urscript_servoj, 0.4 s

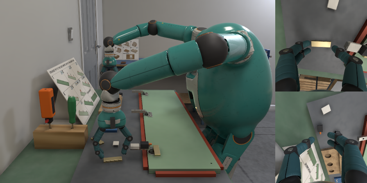R joints 101 64 -105 68 -68 71 29, 570 -361 116, 0 0 -100, -98 18 0, 34, tips 0 -26 145, 12 25 147, -12 25 147. L joints 79 79 -85 84 -83 69 -148, 489 429 54, 0 0 -100, -98 -17 0, 57, tips 0 38 146, 12 -37 147, -12 -37 147. Torso joints 473. Base. Camera 421 1135 461, -2 -96 -27, -100 2 1
servoj([1.7558, 1.1100, -1.8267, 1.1805, -1.1792, 1.2327, 0.5110]) # right
rq_move(187) # right
set_thumb([0.000, -0.026, 0.145]) # right
set_index([0.012, 0.025, 0.147]) # right
set_middle([-0.012, 0.025, 0.147]) # right
servoj([1.3764, 1.3714, -1.4803, 1.4733, -1.4472, 1.1972, -2.5842]) # left
rq_move(139) # left
set_thumb([0.000, 0.038, 0.146]) # left
set_index([0.012, -0.037, 0.147]) # left
set_middle([-0.012, -0.037, 0.147]) # left
set_torso([0.473])
set_base([0.000, 0.000, 0.0000])

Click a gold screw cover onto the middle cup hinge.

rq_move(186) # right
set_index([0.012, 0.025, 0.146]) # right
servoj([1.3543, 1.3540, -1.4842, 1.4590, -1.4574, 1.1715, -2.5841]) # left
